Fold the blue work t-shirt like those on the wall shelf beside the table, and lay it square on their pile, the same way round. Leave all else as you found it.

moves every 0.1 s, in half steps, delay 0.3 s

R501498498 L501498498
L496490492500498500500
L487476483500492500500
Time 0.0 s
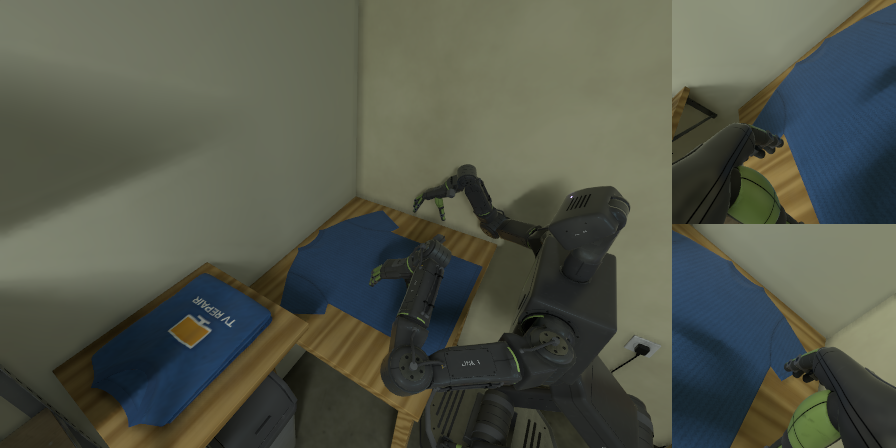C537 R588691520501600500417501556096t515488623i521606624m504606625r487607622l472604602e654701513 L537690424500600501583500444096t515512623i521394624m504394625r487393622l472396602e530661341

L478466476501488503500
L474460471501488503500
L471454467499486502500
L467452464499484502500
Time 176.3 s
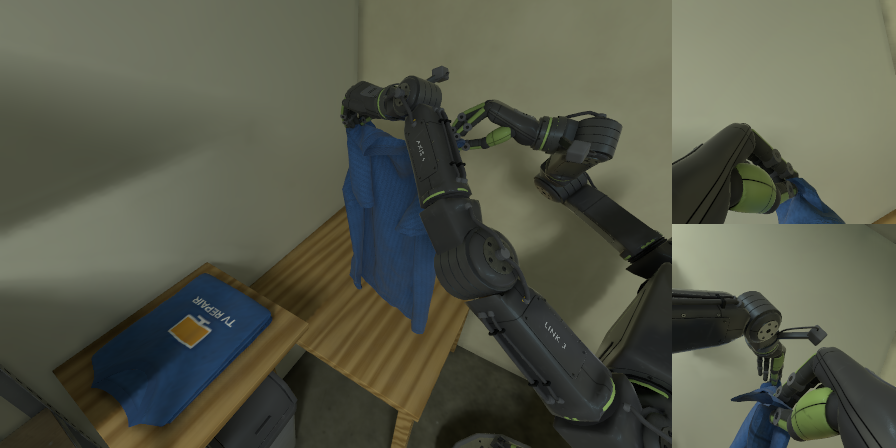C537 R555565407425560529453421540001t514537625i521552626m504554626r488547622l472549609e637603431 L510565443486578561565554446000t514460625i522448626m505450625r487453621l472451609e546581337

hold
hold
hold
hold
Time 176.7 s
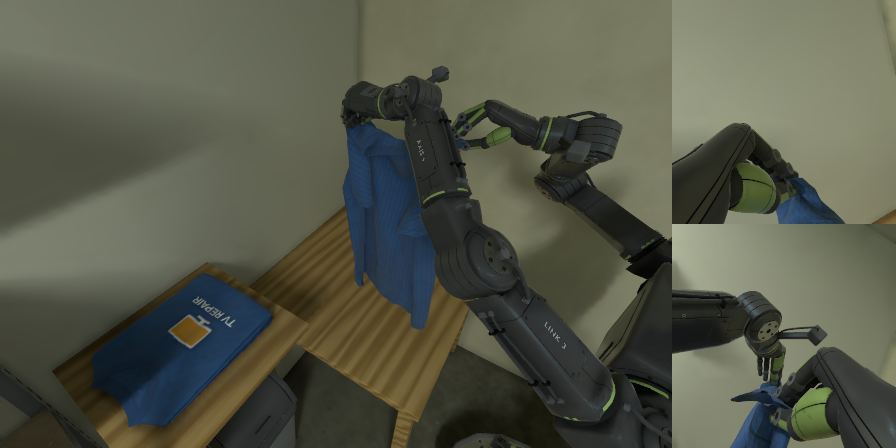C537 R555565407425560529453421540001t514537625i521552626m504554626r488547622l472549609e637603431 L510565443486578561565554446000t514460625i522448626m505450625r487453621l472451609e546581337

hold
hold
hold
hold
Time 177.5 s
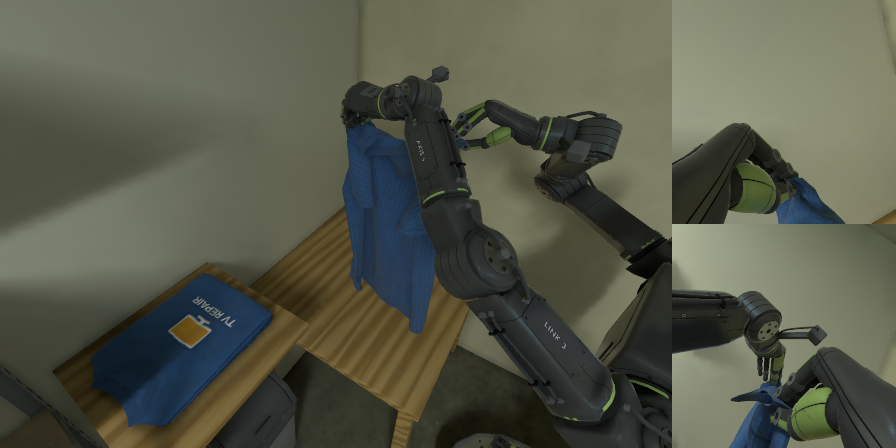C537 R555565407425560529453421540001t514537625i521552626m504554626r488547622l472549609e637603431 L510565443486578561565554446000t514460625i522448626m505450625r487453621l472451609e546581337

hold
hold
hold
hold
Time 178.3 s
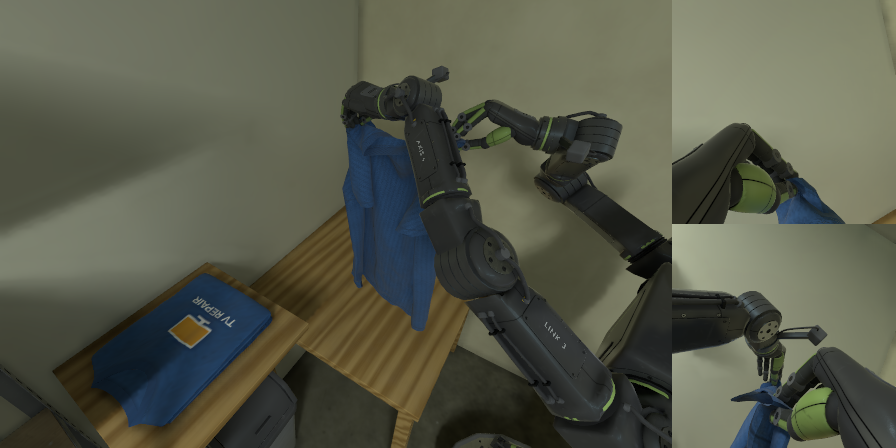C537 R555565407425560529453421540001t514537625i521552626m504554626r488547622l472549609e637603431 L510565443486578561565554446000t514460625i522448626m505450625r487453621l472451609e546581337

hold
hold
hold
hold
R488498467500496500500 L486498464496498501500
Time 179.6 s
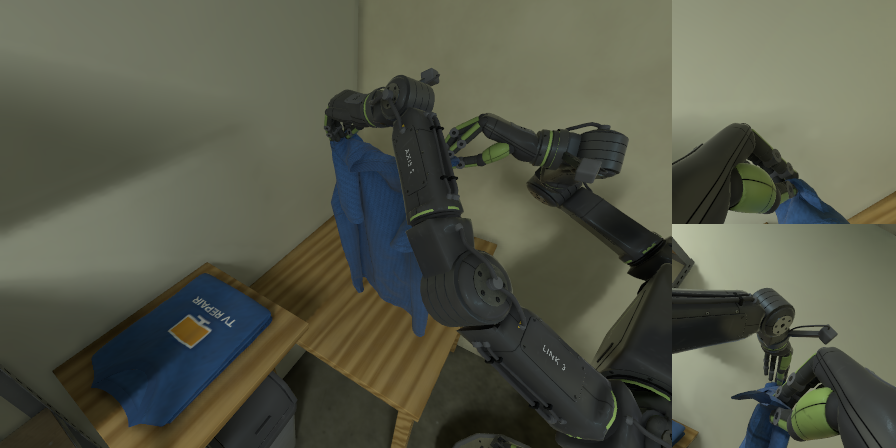C537 R546566388424561522448422536001t514537625i521552626m504554626r488547622l472549609e627600422 L500566423484584551569547445000t514460625i522448626m505450625r487453621l472451609e538581324

R487514456499488497500e502484492 L484512453484492497500
R491518463499488497500e499496496 L486514460484492499500
R493520470498486499500e501500503 L490516467484492499500
R494520479498486499500e508500509 L492516474484492499500
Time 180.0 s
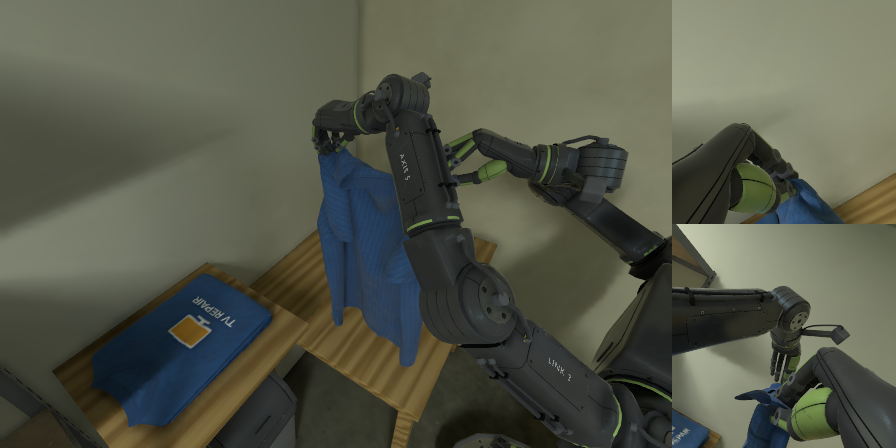C537 R541569376423562515445423532001t514537625i521552626m504554626r488547622l472549609e625596418 L494568411482590540573540444000t514460625i522448626m505450625r487453621l472451609e537579317

R498520487498488499500e505506510 L495518482484492499500
R503522490501488498500 L500520487482492498500
R505524497501490498500 L502520492484492499500
R511532512499498497500 L506526502490494499500
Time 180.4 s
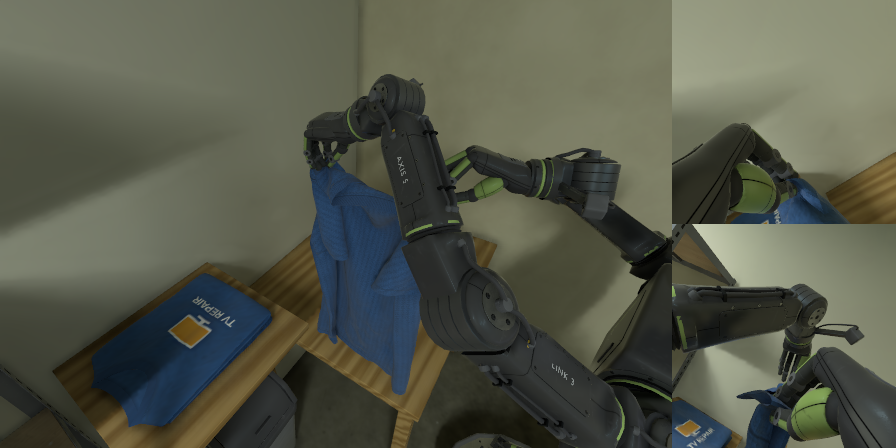C537 R538573369423563507441424527001t514537625i521552626m504554626r488547622l472549609e626595418 L490572402481594528576532444000t514460625i522448626m505450625r487453621l472451609e537579315

R519540525499504497500 L512534514
R528546538501506498500 L520544528501500496500
R531548546501506498500 L529548541503500497500
R531546546501506498500 L533548547505502497500
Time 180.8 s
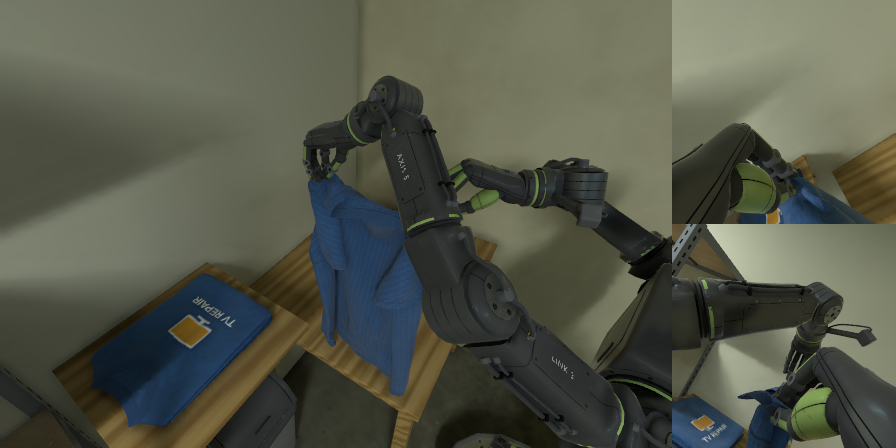C537 R539580369423564502438425524001t514537625i521552626m504554626r488547622l472549609e627599422 L490578401481597517580525445000t514460625i522448626m505450625r487453621l472451609e537579318

R530544543501506496500e533528534 L534548545507502498500
R529544541499506496500e534528532 L531546541506502500500
R528542538499504496500e528542530 L528544538506500500500
R527540540501504496500 L529542541506502500500
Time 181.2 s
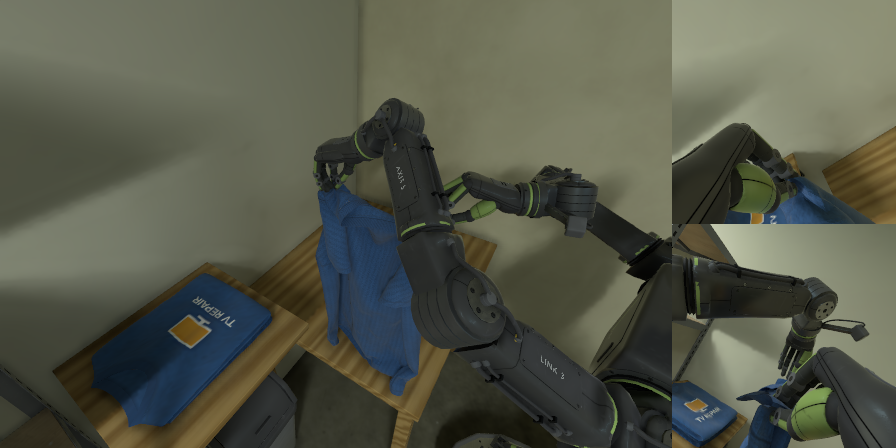C537 R544591378425565506438426527001t514537625i521552626m504554626r488547622l472549609e632607429 L495589409483597519580524445000t514460625i522448626m505450625r487453621l472451609e535583319

R526540542501506498500 L528544543508502501500
R528540545499506497500 L530544545508502501500e501514521
R528542543499504496500 L530540543506502500500
R528540543501504496500 L531540541506502500500
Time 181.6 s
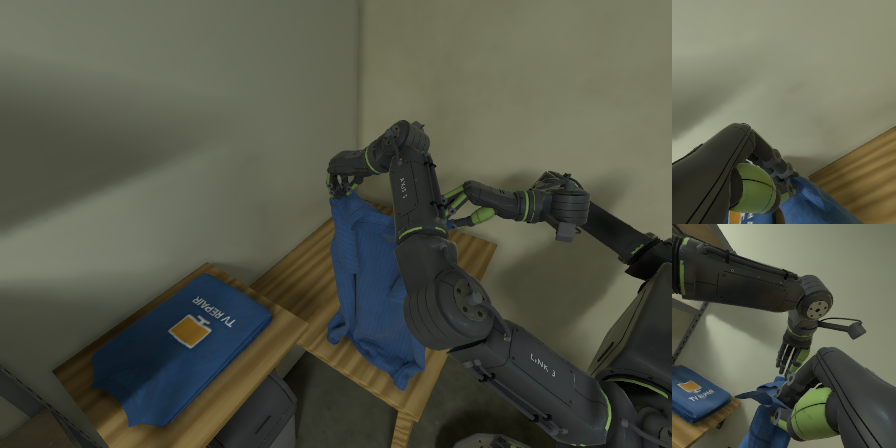C537 R550600387427568509437428529001t514537625i521552626m504554626r488547622l472549609e639615436 L500599418484596524580527446000t514460625i522448626m505450625r487453621l472451609e533587321

R528538543501506496500 L530540543508500501500
R526540542499506496500 L526542542508500502500
R525540540499506496500 L524542542506502502500
R525540540 L527542540506502500500
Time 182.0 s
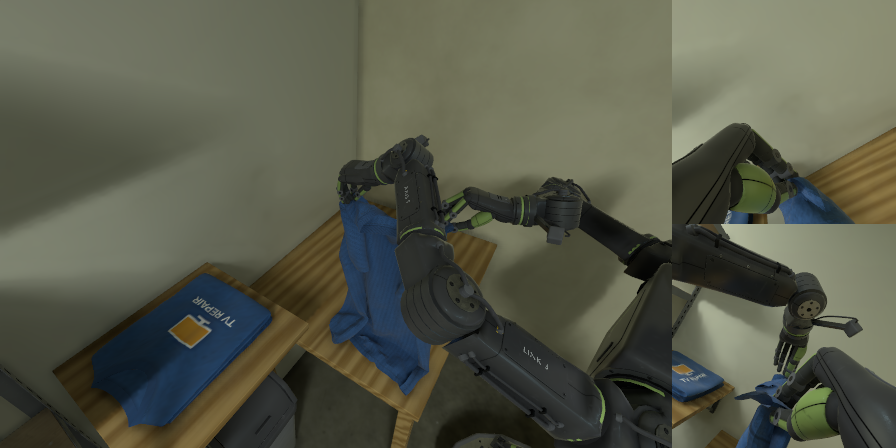C537 R555610397429569511437429532001t514537625i521552626m504554626r488547622l472549609e648622441 L506609428484594529579530446000t514460625i522448626m505450625r487453621l472451609e533590326

R525540540501504498500e555526513 L525540540508502501500
R526540538499506496500 L526540538508502501500
R524538537 L526540538506502500500
R522538536499504497500 L524540535506502500500
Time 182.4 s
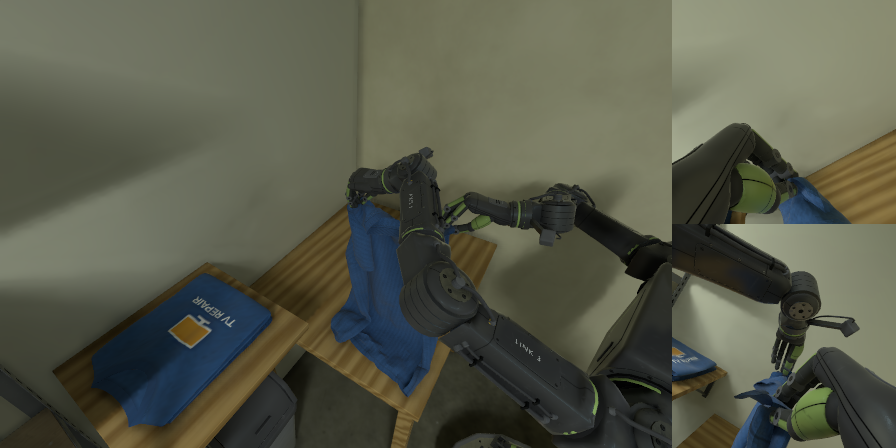C537 R561619406431571514436431534001t514537625i521552626m504554626r488547622l472549609e658629445 L512619438484593534578533447000t514460625i522448626m505450625r487453621l472451609e534595332

R522538536499504497500 L522540535508502502500e513520532
R521538534499504496500 L521538534508500502500e515520530
R521538532499504496500 L521538534506502500500e516524535
R521536532499504497500 L519536531506502500500
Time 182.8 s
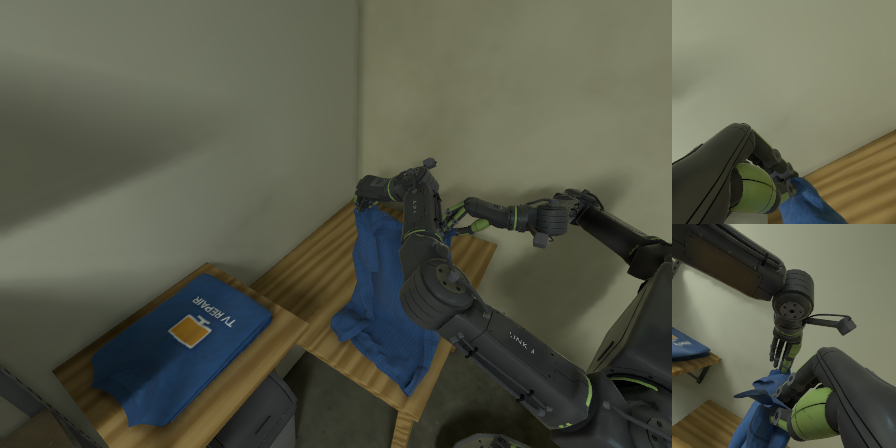C537 R566629415433573516436433537001t514537625i521552626m504554626r488547622l472549609e669635446 L517628447485591539577535447000t514460625i522448626m505450625r487453621l472451609e535600339

R519534531501504498500 L520536530506502500500
R518534529501504498500 L520534530506502500500
R516534528499504497500 L518536529506500500500
R516532528499504497500 L518534529506500502500
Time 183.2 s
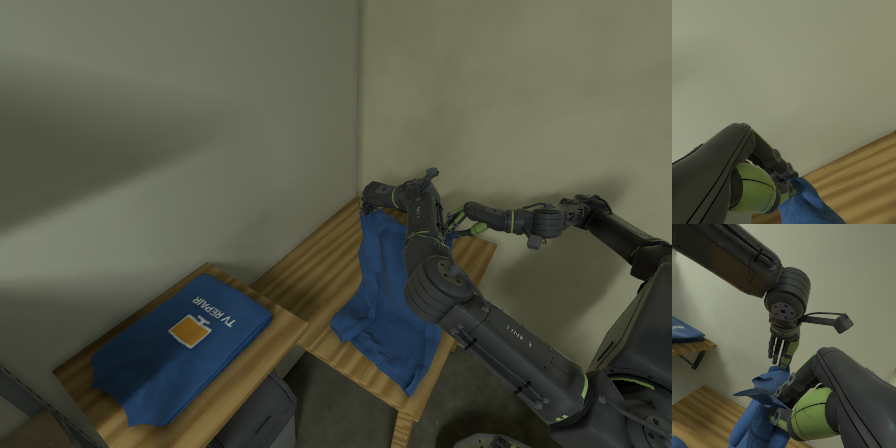C537 R571638423436575517435435540001t514537625i521552626m504554626r488547622l472549609e679639446 L522637456484589543576538448000t514460625i522448626m505450625r487453621l472451609e539604345

R517530526499504496500 L517532526506502502500
R517530525e532504493 L515532524506502500500
R515530524501502498500e532502493 L515530524506502500500
R513530523499504497500 L515528524506502502500
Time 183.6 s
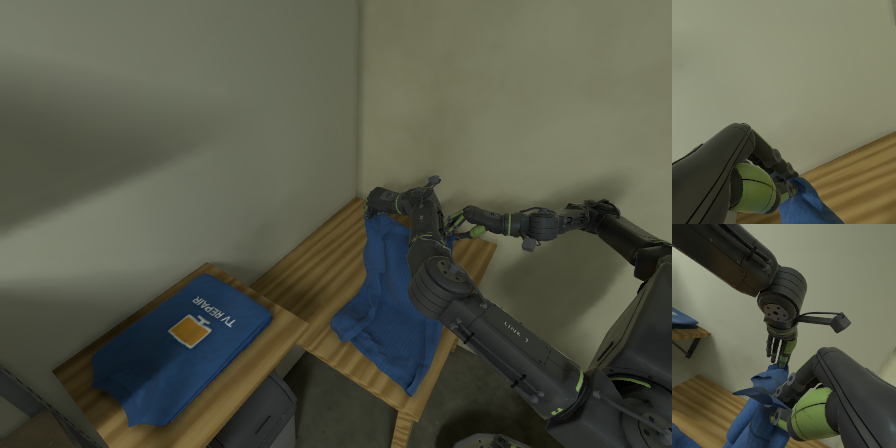C537 R575645431437576518435436542001t514537625i521552626m504554626r488547622l472549609e688643445 L526645463484587547575541449000t514460625i522448626m505450625r487453621l472451609e542610351

R512524521 L512528521506500502500
R508514513 L507516511504500499500
hold
hold
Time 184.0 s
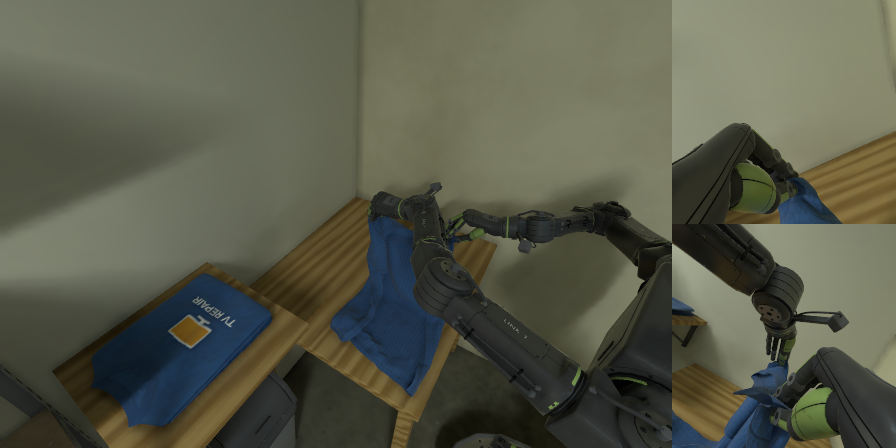C537 R579653437439577519435438544001t514537625i521552626m504554626r488547622l472549609e694644444 L530652470485585550574543449000t514460625i522448626m505450625r487453621l472451609e546616356

hold
hold
hold
R499498496
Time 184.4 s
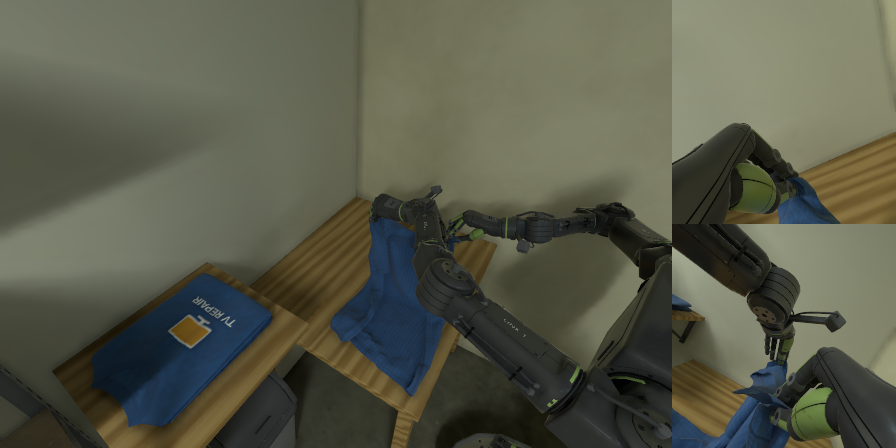C537 R580655439440577519435438544001t514537625i521552626m504554626r488547622l472549609e696645443 L531655472485584552574544450000t514460625i522448626m505450625r487453621l472451609e547618357

L500496494
L498496493
hold
hold
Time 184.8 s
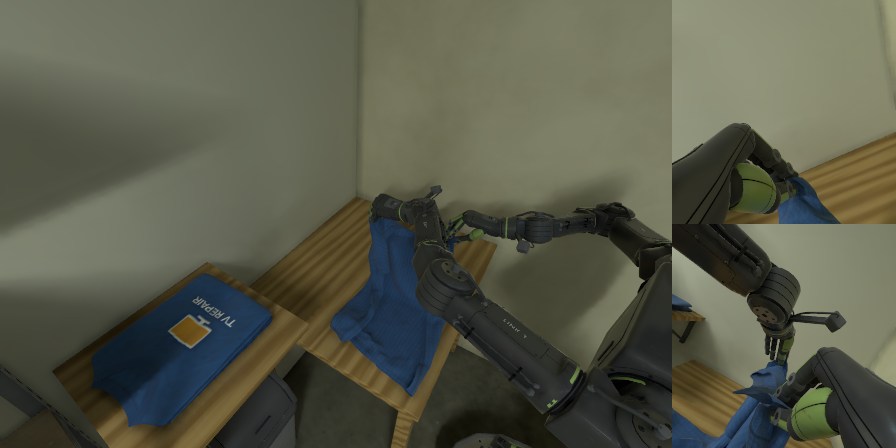C537 R580655439440577519435438544001t514537625i521552626m504554626r488547622l472549609e696645443 L531655472485584552574544450000t514460625i522448626m505450625r487453621l472451609e547618357

hold
hold
L501498496
hold
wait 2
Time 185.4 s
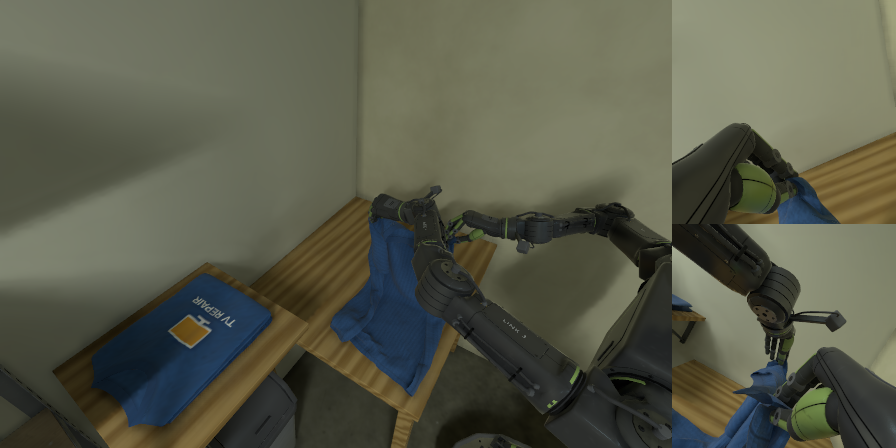C537 R579655438440577519435438544001t514537625i521552626m504554626r488547622l472549609e696645443 L530655471485584552574544450000t514460625i522448626m505450625r487453621l472451609e547618357

hold
R499496496
R498496493 L498498493 B501500499
R495498490 L494496487500498500500 B502499497
R492498487 L489496482 B502498495
R491498482500498500500 L488496477500498500500 B503498494
R490498478500496500500 L486498472500496500500e484492484 B505497492
R487498475501494498500 L481496467500496500500e481488481 B506497490
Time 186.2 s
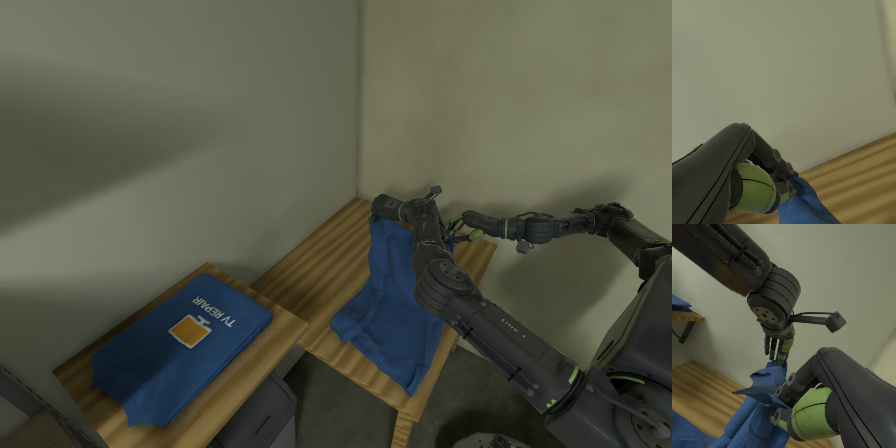C537 R579655438440577520435438545001t514537625i521552626m504554626r488547622l472549609e695645443 L530655471485584551574544450000t514460625i522448626m505450625r487453621l472451609e546617357

R484498472500494500500 L476498463500496500500e474492475 B506496488
R481498467500494500500 L474498458500494500500e473492472 B507496486
R481498462500494500500 L474498452500492500500 B508495485
R479496462502494501500 L472496449500494500500 B509495483
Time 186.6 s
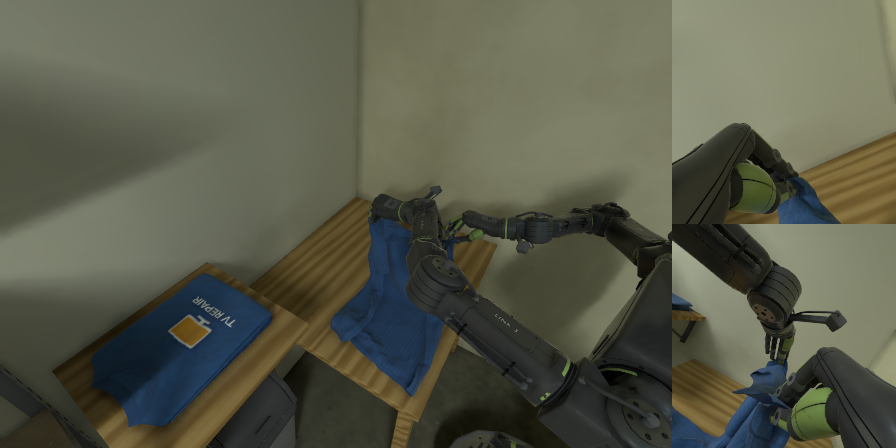C537 R579655438440578519435439544001t514537625i521552626m504554626r488547622l472549609e695646445 L530655471485585551574544449000t514460625i522448626m505450625r487453621l472451609e542615358

R477496459502492501500 L469498446500494500500 B510494482
R474498456500492500500e463502505 L468496443500492500500 B510493481
R474498456500492500500 L465496440500492500500 B511493480
R476498452500492500500 L464496436500492500500e467490453 B512493478
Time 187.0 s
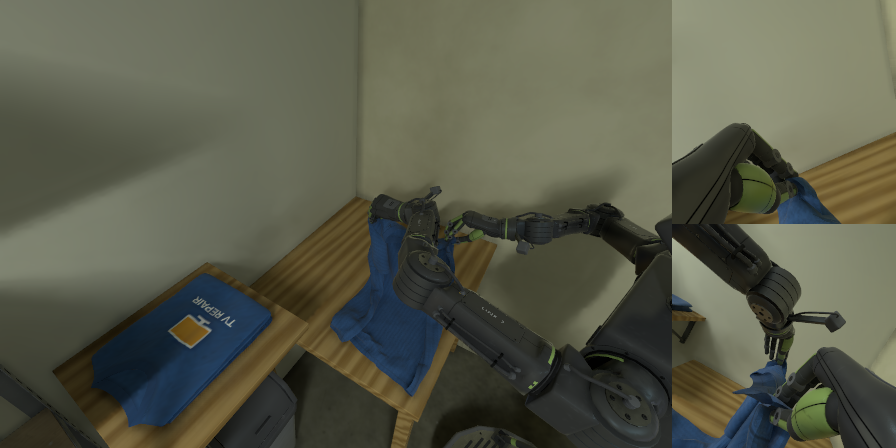C537 R579655438440577520435438544001t514537625i521552626m504554626r488547622l472549609e693648447 L530655471485584551574544449000t514460625i522448626m505450625r487453621l472451609e536614359

R472498449500492500500 L463498433500490500500e467492452 B512493478
R470498448500490500500 L461500433500490500500e467496452 B512493477
R471496447500490500500 L460496430500490500500e468494450 B512492477
R471498447500490500500 L460498430500490500500e469492446 B512492476
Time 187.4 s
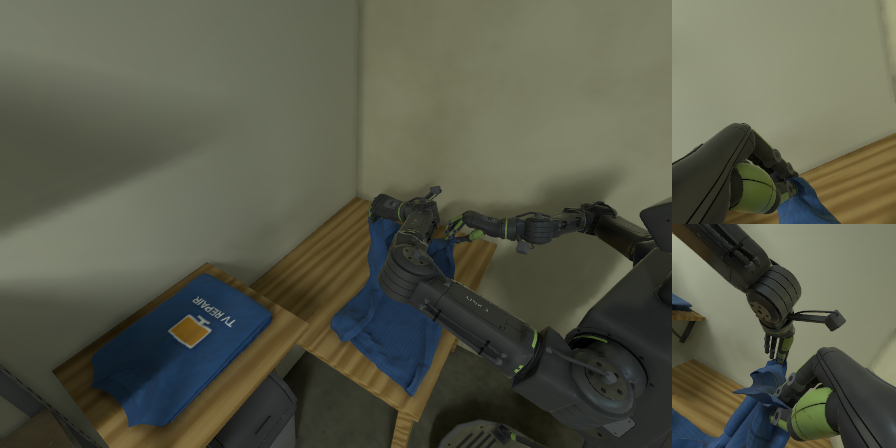C537 R579655438440577520435438544001t514537625i521552626m504554626r488547622l472549609e692649451 L530655471485584552574544450000t514460625i522448626m505450625r487453621l472451609e529612362

R471498447500490500500 L461498431500490500500 B513492476
R472498449500490500500 L461498431497490501500 B513492476
R470498448500490500500 L461498433498490499500 B513492477
R472498449500490500500 L461498433500492500500 B512492477
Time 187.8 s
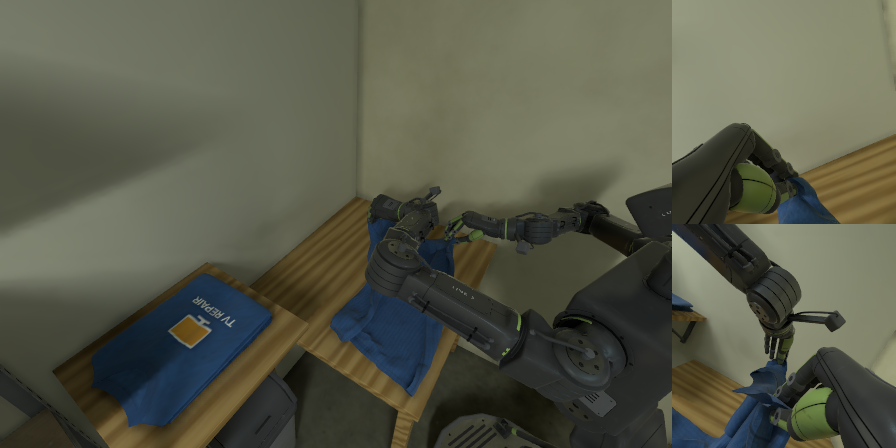C537 R579655438440578519435438544001t514537625i521552626m504554626r488547622l472549609e689650454 L530655470485584552575544450000t514460625i522448626m505450625r487453621l472451609e523610364

R473498447500492500500e454502498 L463496431500492500500e477500442 B512492477
R474498450500492500500 L465496432500490500500e478498445 B512493477
R476496452500490500500 L466496436500490500500e479504447 B512493478
R477498455500492500500 L467498441500492500500e481506448 B511493479
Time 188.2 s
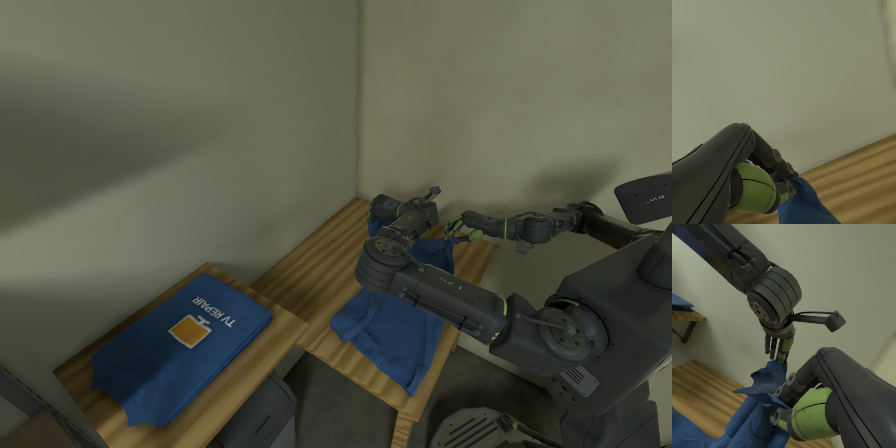C537 R579655438440578519435439544001t514537625i521552626m504554626r488547622l472549609e687652457 L529655470485584551574544450000t514460625i522448626m505450625r487453621l472451609e518611367

R478498457500492500500 L468498443499492502500e482508450 B511493480
R480498458500492500500 L471498447499492502500e484510453 B510494481
R481496462500492500500 L474498450500494500500e488504454 B509495482
R482498465499494502500 L476498452500494500500e489506456 B508495484
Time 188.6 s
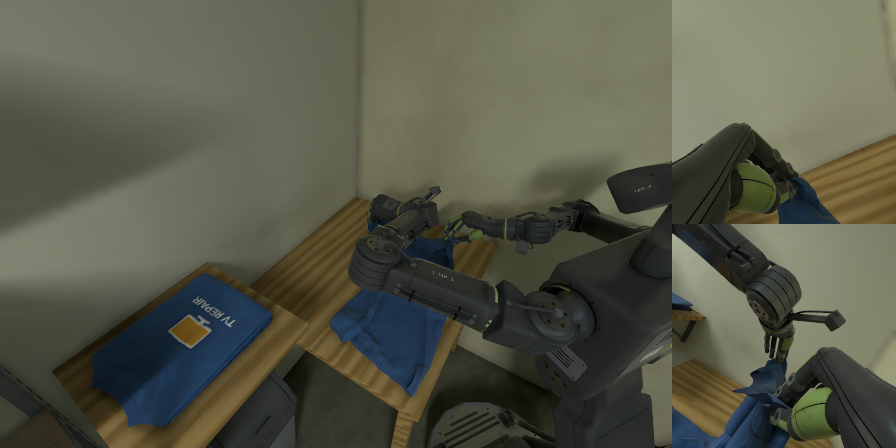C537 R579655438440578519435439544001t514537625i521552626m504554626r488547622l472549609e685653460 L530655470485584552575544450000t514460625i522448626m505450625r487453621l472451609e514611369

R484498465499494502500 L478496457500494500500 B508495486
R486498470500494500500 L481496462500494500500 B507495487
R491498476 L483496467 B506496488
R492498479500496500500 L488496473500496500500 B505497490
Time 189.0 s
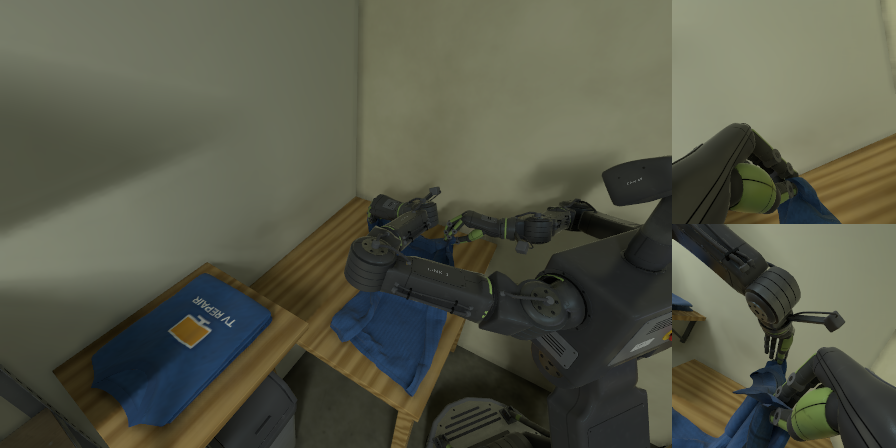C537 R579655438440578519435438544001t514537625i521552626m504554626r488547622l472549609e684653461 L529655470485584552574544450000t514460625i522448626m505450625r487453621l472451609e513613370

R494498481 L488496477500496500500 B505498492
R494498486 L491498482 B504498494
R497498491502498501500 L495498488500498500500 B502499496
L501498492
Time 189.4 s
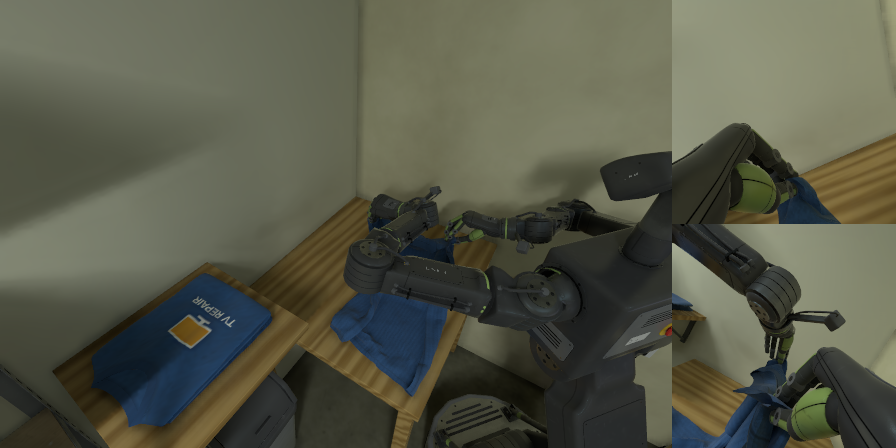C537 R579655438440578519435439544001t514537625i521552626m504554626r488547622l472549609e683654462 L530655471485584552574544450000t514460625i522448626m505450625r487453621l472451609e512615371

R503496497 L504496495
hold
hold
hold
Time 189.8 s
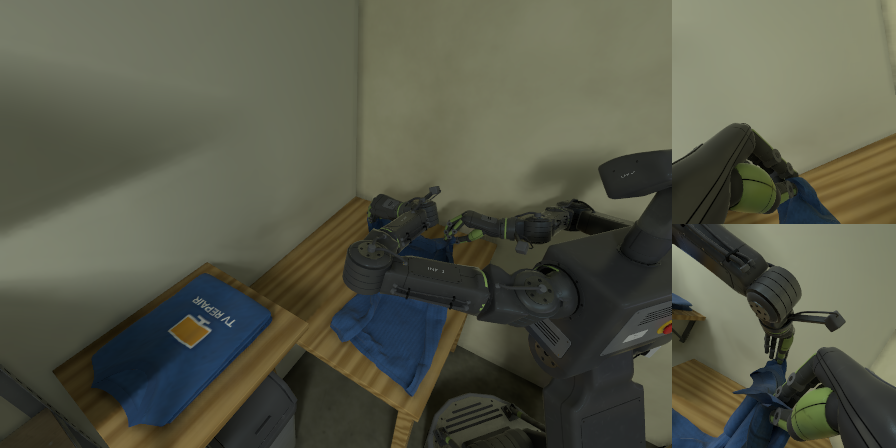C537 R579655438440578520435438544001t514537625i521552626m504554626r488547622l472549609e683654463 L530655471485584552575544450000t514460625i522448626m505450625r487453621l472451609e511616371

hold
hold
hold
hold
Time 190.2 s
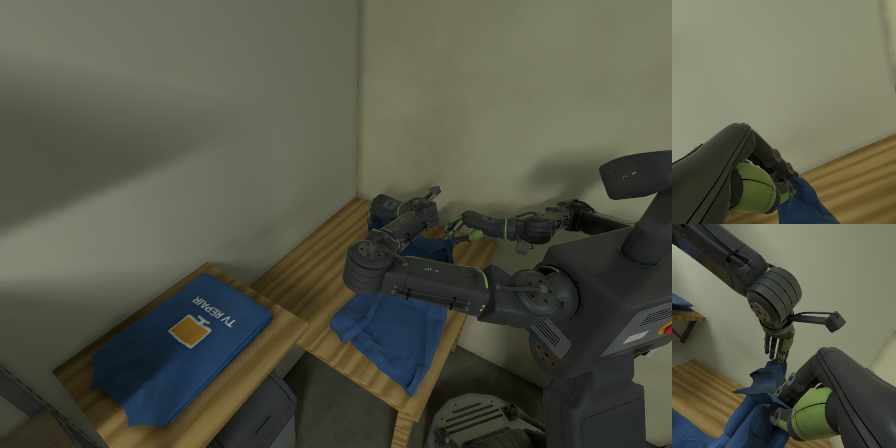C537 R579655438440577520435438544001t514537625i521552626m504554626r488547622l472549609e683654463 L530655471485584552574544450000t514460625i522448626m505450625r487453621l472451609e511616371

hold
hold
hold
hold
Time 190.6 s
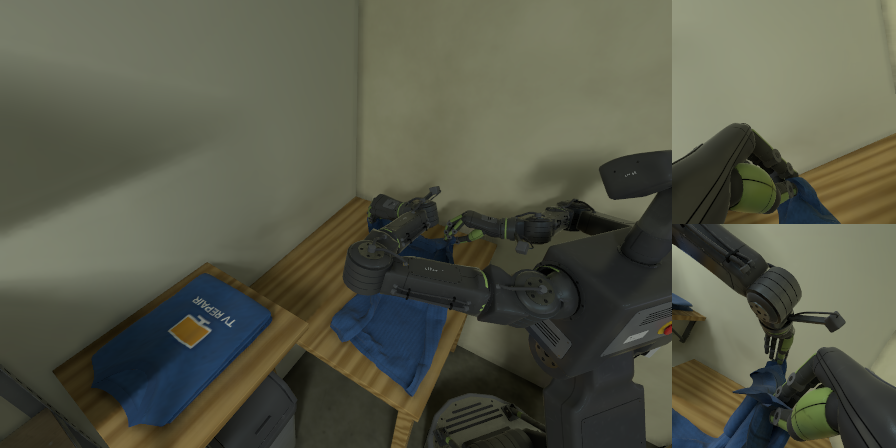C537 R579655438440578520435438544001t514537625i521552626m504554626r488547622l472549609e683654463 L530655471485584552574544450000t514460625i522448626m505450625r487453621l472451609e511616371

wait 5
R510510507499502497500 L510508509500502500500
R519520519497502497500 L519520521
R523526526497502495500 L523526526497502501500
R524528529497502495500 L525528527497504501500
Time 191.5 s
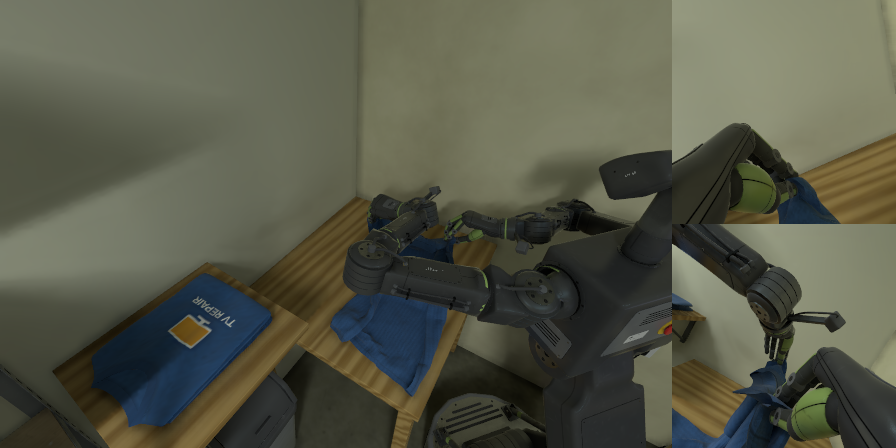C537 R579655438440578520435438544001t514537625i521552626m504554626r488547622l472549609e683654463 L530655471485584552574544450000t514460625i522448626m505450625r487453621l472451609e511616371

R524530529496504494500 L525528527497504501500
R523530526496504494500 L525530527497504501500
R524530529496504494500 L524530529498504499500
R526534531496504494500e540500500 L526532531498504499500e515502545
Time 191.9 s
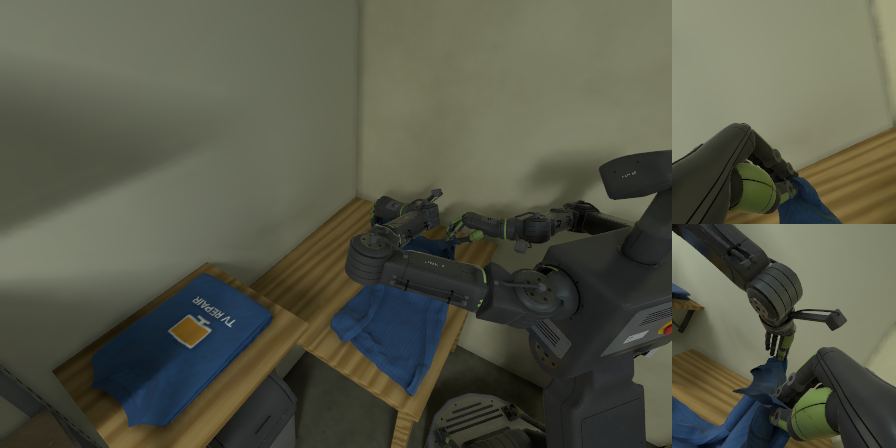C537 R583661443443580519433442546001t514537625i521552626m504554626r488547622l472549609e690656463 L534661476486585551573543447000t514460625i522448626m505450625r487453621l472451609e513616379

R527534534496504494500 L527534534497504501500
R529534535496504492500 L529534535497506501500
R531538533496502492500 L531536535497506501500
R529538535496502492500 L531536535497504501500
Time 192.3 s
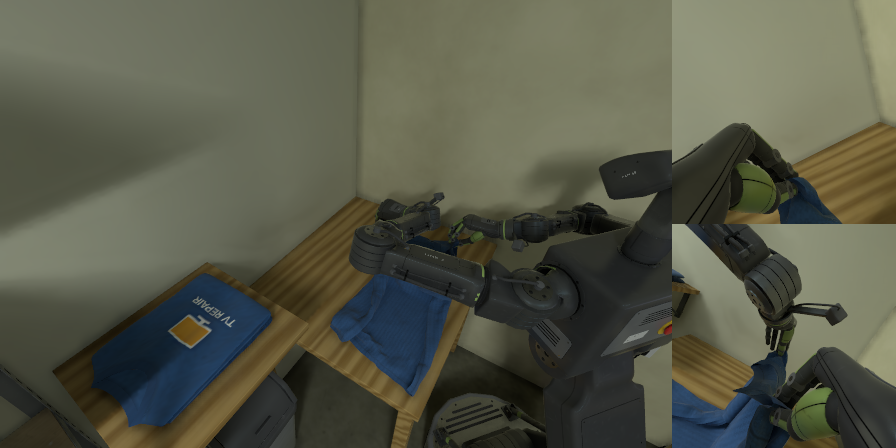C537 R588668450447583518432446550001t514537625i521552626m504554626r488547622l472549609e698658462 L539668483487586549572542444000t514460625i522448626m505450625r487453621l472451609e516617388

R530538537494504492500 L530536537497504501500
R530538537494506494500 L530538537497506501500e527514547
R530540537496506494500 L530540537498506499500e530514545
R530540537496504492500 L530538537498506499500
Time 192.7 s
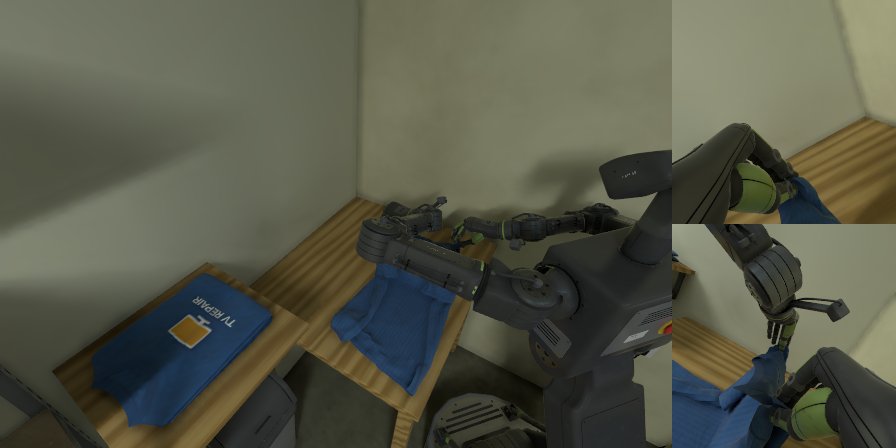C537 R594677458452586516431452553001t514537625i521552626m504554626r488547622l472549609e707658461 L545677491488587548569542441000t514460625i522448626m505450625r487453621l472451609e520620398

R532540538494504492500e528490497 L530540537497504501500
R529538539494504492500 L532538538497504501500
R529540539496504492500 L532540538497506501500
R530540537496504492500 L530540537497506501500
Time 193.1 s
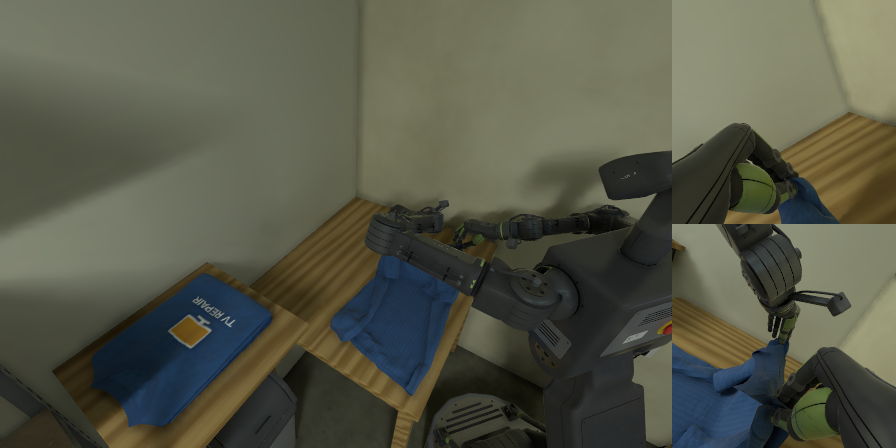C537 R601687466458590514430458558001t514537625i521552626m504554626r488547622l472549609e714659459 L551687499490588546566540437000t514460625i522448626m505450625r487453621l472451609e526624408

R530540537494504492500 L528538536497506501500
R530540537494504492500 L530538537
R528538536496504492500 L528538536498504499500e542526533
R529538535496504492500 L529538535497506501500e546524534
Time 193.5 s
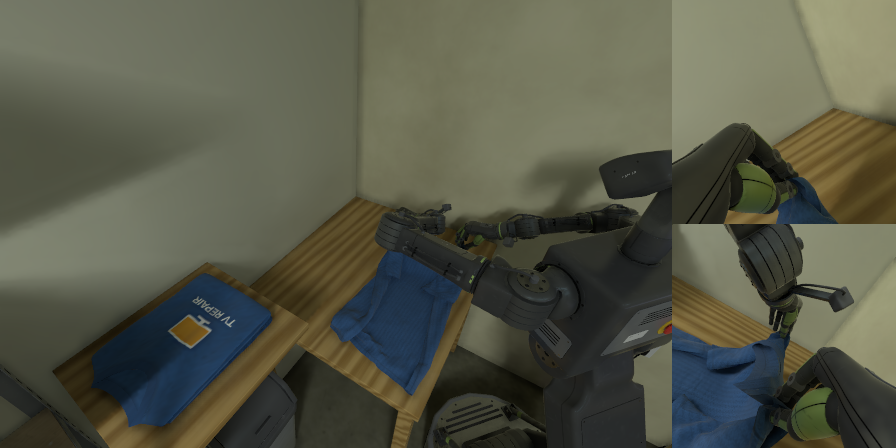C537 R607696475463592512430464562001t514537625i521552626m504554626r488547622l472549609e719658458 L558696508491589544563539433000t514460625i522448626m505450625r487453621l472451609e534630416

R527536534496504494500 L527536534497506501500
R527536534496504494500 L527536532
R525534533496504492500 L526532531500504500500
R524534531496504492500 L526532531497506501500
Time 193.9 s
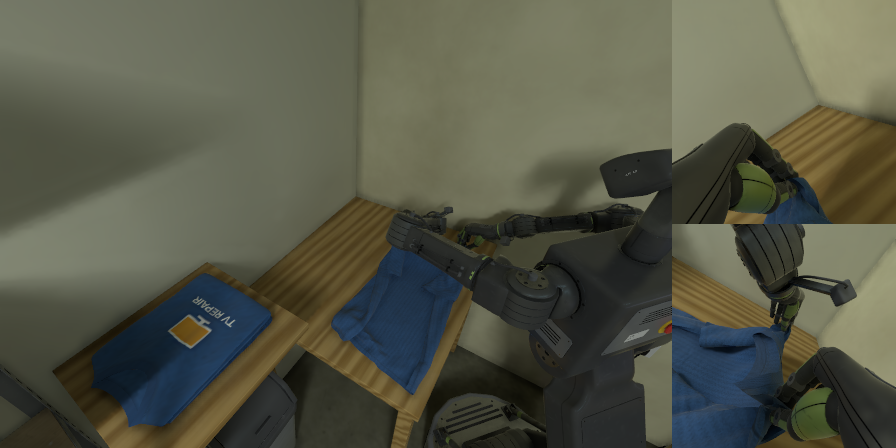C537 R614705483469595509430471565001t514537625i521552626m504554626r488547622l472549609e722657457 L564705517492590543560538430000t514460625i522448626m505450625r487453621l472451609e543635423

R524532531496504494500 L524532531
R524530531496504494500 L522530528498504499500
R522528528498504493500e494490506 L523528526498504499500
R519528525498504493500 L521528526499504502500
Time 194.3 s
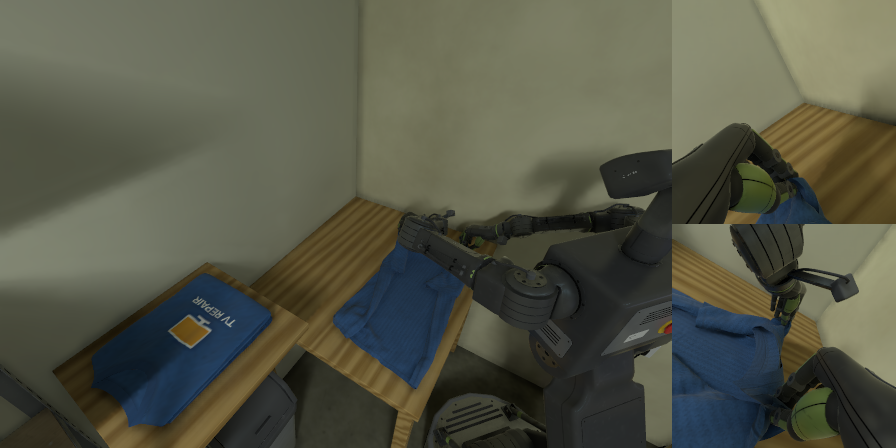C537 R620713490474596506430477568001t514537625i521552626m504554626r488547622l472549609e723656457 L570713524493591541558537427000t514460625i522448626m505450625r487453621l472451609e552642428

R517526525497502495500 L520528523499504502500
R516524522497502495500 L516522522
R511514512 L509512511500502500500
hold
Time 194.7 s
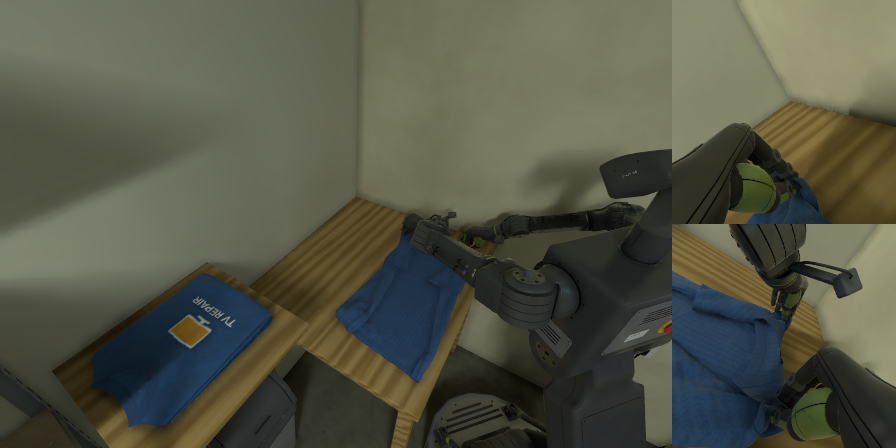C537 R625720497479598504431482571001t514537625i521552626m504554626r488547622l472549609e722655458 L575720531494592540555536425000t514460625i522448626m505450625r487453621l472451609e563649431

hold
hold
L499496497
hold
